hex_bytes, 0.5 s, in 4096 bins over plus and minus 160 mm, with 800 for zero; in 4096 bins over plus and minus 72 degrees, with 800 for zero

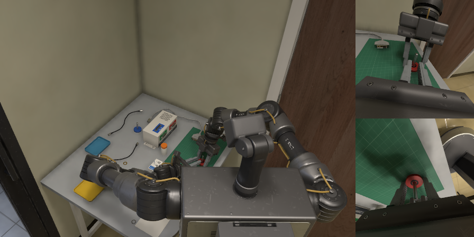R 148 1181 1018, -24 95 -19, 63 0 -78, 43. L 118 1156 996, 76 23 61, 62 0 -78, 17. Base. Camera 1200, 2 66 75, 100 -2 0

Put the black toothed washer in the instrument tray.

7ED7FC7908087147FCB2C800800800800800800D8B800800800
